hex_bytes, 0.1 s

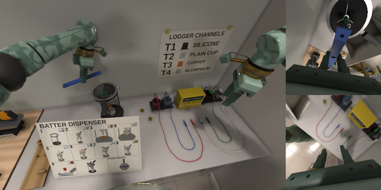R 320 331 292, -7 100 4, 44 0 90, 44. L -290 356 440, -35 91 -22, 52 -1 -85, 24. Base. Head 0 47. Camera 1536, 0 73 68, 100 0 0

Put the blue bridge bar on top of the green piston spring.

8008008008008008009A68BE8357668477EB8B1CFE800800800800800
